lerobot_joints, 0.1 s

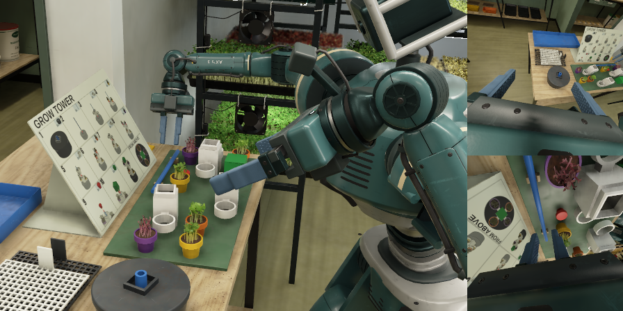R joints -32 82 31 71 -69 88 85, 348 -582 107, 16 43 -89, -95 33 -1, 26. L joints 56 73 -2 123 -74 86 9, 384 271 439, 63 -54 -56, -66 -75 0, 110. Torso joints 396. Base. Camera 566 880 737, -24 -88 -41, -97 24 4
{"right_j1.pos": -32.5, "right_j2.pos": 82.0, "right_j3.pos": 31.2, "right_j4.pos": 71.3, "right_j5.pos": -68.8, "right_j6.pos": 88.0, "right_j7.pos": 84.8, "right_grip.pos": 23, "left_j1.pos": 56.5, "left_j2.pos": 72.9, "left_j3.pos": -1.8, "left_j4.pos": 122.8, "left_j5.pos": -73.7, "left_j6.pos": 85.8, "left_j7.pos": 9.3, "left_grip.pos": 100, "t1.pos": 395.6, "forward.pos": 0.0, "left.pos": 0.0, "turn_left.pos": 0.0}

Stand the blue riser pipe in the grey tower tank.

{"right_j1.pos": -31.9, "right_j2.pos": 82.3, "right_j3.pos": 28.7, "right_j4.pos": 68.5, "right_j5.pos": -65.4, "right_j6.pos": 86.3, "right_j7.pos": 85.0, "right_grip.pos": 23, "left_j1.pos": 56.4, "left_j2.pos": 72.9, "left_j3.pos": -1.8, "left_j4.pos": 122.8, "left_j5.pos": -73.7, "left_j6.pos": 85.8, "left_j7.pos": 9.3, "left_grip.pos": 100, "t1.pos": 395.6, "forward.pos": 0.0, "left.pos": 0.0, "turn_left.pos": 0.0}
